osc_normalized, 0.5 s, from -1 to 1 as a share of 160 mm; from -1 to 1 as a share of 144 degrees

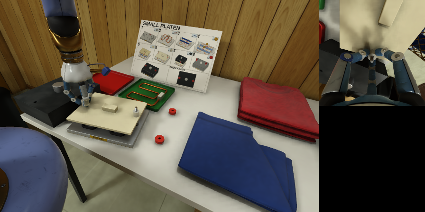R 427 144 75, 1 0 -100, -100 1 -1, 15, tips 0 -15 147, 15 8 146, -13 8 147. Camera 109 -271 416, 74 30 -60, 42 -90 7

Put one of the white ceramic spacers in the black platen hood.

[0.003, -0.001, 0.114, 0.000, 0.000, 0.000, 0.99, 0.000, 0.000, 0.000, 0.000, 0.000, 0.000, 0.000, 0.000, 0.000]
